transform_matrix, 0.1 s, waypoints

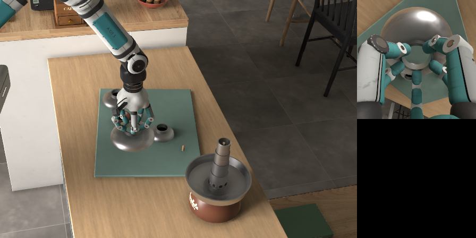R 525 230 935, 0 0 -100, -12 99 0, 40, tips 0 -28 144, 28 -11 145, 19 22 144, -16 23 144, -28 -9 144. Base. Camera 564 -1076 2039, 6 77 -63, 100 -3 6
matrix: -0.993 -0.115 0.004 0.525 -0.115 0.993 0.005 0.230 -0.004 0.004 -1.000 0.935; gripper: 0.040; thumb: 0.000 -0.028 0.144; index: 0.028 -0.011 0.145; middle: 0.019 0.022 0.144; ring: -0.016 0.023 0.144; little: -0.028 -0.009 0.144
base: 0.000 0.000 0.000

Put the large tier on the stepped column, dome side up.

matrix: -0.999 -0.054 -0.003 0.557 -0.054 0.999 -0.003 0.209 0.003 -0.003 -1.000 0.975; gripper: 0.025; thumb: 0.000 -0.019 0.140; index: 0.011 -0.004 0.137; middle: 0.008 0.009 0.136; ring: -0.007 0.010 0.137; little: -0.012 -0.004 0.137
